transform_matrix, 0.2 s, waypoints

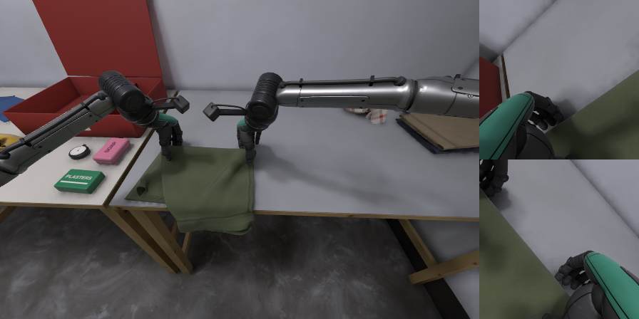R 607 -20 25, -15 -3 -99, 97 20 -15, 51, tips 15 14 125, 21 80 126, 4 81 125, -13 81 122, -28 82 109. L 622 195 28, -15 1 -99, -99 7 15, 52, tips 15 -13 124, 21 -80 125, 4 -80 125, -13 -80 122, -28 -83 110. Base. Head 0 27. Camera 226 0 383, 71 0 -71, 0 -100 0
right matrix: -0.201 0.968 -0.149 0.607 0.980 0.198 -0.032 -0.020 -0.001 -0.152 -0.988 0.025; gripper: 0.051; thumb: 0.015 0.014 0.125; index: 0.021 0.080 0.126; middle: 0.004 0.081 0.125; ring: -0.013 0.081 0.122; little: -0.028 0.082 0.109
left matrix: -0.074 -0.986 -0.151 0.622 -0.997 0.074 0.009 0.195 0.002 0.151 -0.989 0.028; gripper: 0.052; thumb: 0.015 -0.013 0.124; index: 0.021 -0.080 0.125; middle: 0.004 -0.080 0.125; ring: -0.013 -0.080 0.122; little: -0.028 -0.083 0.110
base: 0.000 0.000 0.000
head: -0.001 0.472

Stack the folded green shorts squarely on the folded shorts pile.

right matrix: -0.200 0.968 -0.148 0.608 0.980 0.198 -0.031 -0.021 -0.001 -0.152 -0.988 0.023; middle: 0.004 0.081 0.126; little: -0.027 0.083 0.109
left matrix: -0.075 -0.986 -0.150 0.621 -0.997 0.074 0.009 0.196 0.002 0.151 -0.989 0.026; ring: -0.013 -0.081 0.122
